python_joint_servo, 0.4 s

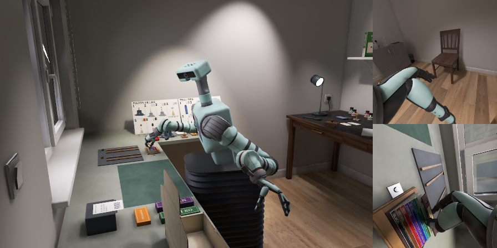R joints -3 53 6 136 46 -89 34, 417 -404 41, 15 -48 -86, 97 25 3, 5, tips 14 27 104, 14 52 105, 6 37 53. L joints -40 7 77 138 55 -118 147, -48 628 116, 23 52 -82, 91 -42 -2, 81, tips 13 10 103, 18 -89 104, 3 -90 105. Torso joints 170. Base. Camera 316 1463 649, -9 -97 -24, -100 9 -2
right.servo_j([-0.053, 0.928, 0.108, 2.365, 0.802, -1.557, 0.585])
right.gripper.move(0.005)
right.move_thumb(0.014, 0.027, 0.104)
right.move_index(0.014, 0.052, 0.105)
right.move_middle(0.006, 0.037, 0.053)
left.servo_j([-0.704, 0.122, 1.336, 2.409, 0.958, -2.056, 2.569])
left.gripper.move(0.081)
left.move_thumb(0.013, 0.010, 0.103)
left.move_index(0.018, -0.089, 0.104)
left.move_middle(0.003, -0.090, 0.105)
torso.move(0.170)
base.move(0.000, 0.000, 0.000)

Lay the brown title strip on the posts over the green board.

right.servo_j([-0.056, 0.921, 0.099, 2.360, 0.786, -1.546, 0.581])
right.gripper.move(0.006)
right.move_thumb(0.014, 0.026, 0.104)
right.move_index(0.014, 0.054, 0.105)
left.move_middle(0.003, -0.089, 0.105)
